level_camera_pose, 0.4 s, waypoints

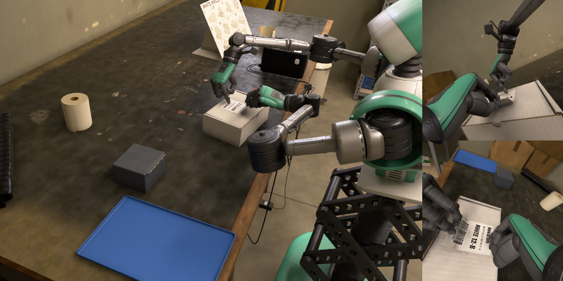R 100 655 1171, 24 97 -10, -72 10 -69, 0, tips 21 44 80, 18 47 124, 6 44 74, -10 40 66, -22 38 60. L 179 633 1114, -60 70 39, 72 68 -14, 0, tips 15 -38 124, 24 -47 125, 6 -52 125, -10 -42 56, -22 -42 51. Base. Camera 748, 3 59 81, 100 -5 0
R525664543524597490428510431000t500500500i500500500m500500500r500500500l500500500 L545658528440570539572568486000t500500500i500500500m500500500r500500500l500500500 B500500500

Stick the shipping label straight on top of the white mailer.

R525666543523597490428510432000i500501500 L545659528441570539572568486000t503489497i498506497m500504498
